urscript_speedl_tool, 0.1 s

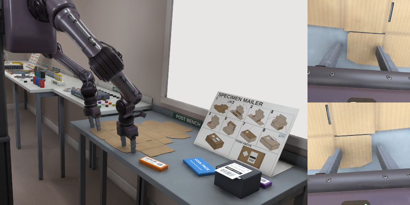R -89 488 1213, 9 98 17, 62 8 -78, 70. L -297 488 1484, 18 98 4, 60 -8 -80, 70. Base. Camera 505, 1 22 98, 100 -6 0

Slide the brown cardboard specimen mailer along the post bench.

speedl(in_tool([0.001, -0.027, -0.001, 0.00, 0.00, 0.00]), a=5) # right
rq_move(93) # right
speedl(in_tool([-0.005, 0.029, 0.002, 0.00, 0.00, 0.00]), a=5) # left
rq_move(93) # left
set_base([0.000, 0.000, 0.00])
